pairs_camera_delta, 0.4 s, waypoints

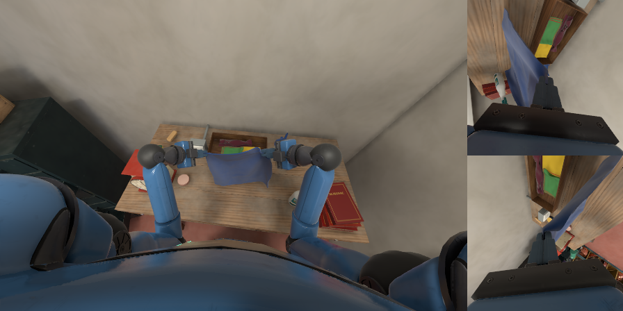R 125 -12 606, -54 -7 84, 13 98 17, 4. L -127 -7 657, 53 -4 85, -14 -99 4, 3. Base. Camera 885, 0 -56 -83

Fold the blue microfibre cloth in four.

R: position x=-2 y=+28 z=+18 rotation rx=-0.7 ry=+1.9 rz=-3.8 grip=+1 | L: position x=-20 y=+6 z=-1 rotation rx=+3.1 ry=-4.8 rz=+4.5 grip=+1 | base forward=+0 left=+0 turn_left=+0.0
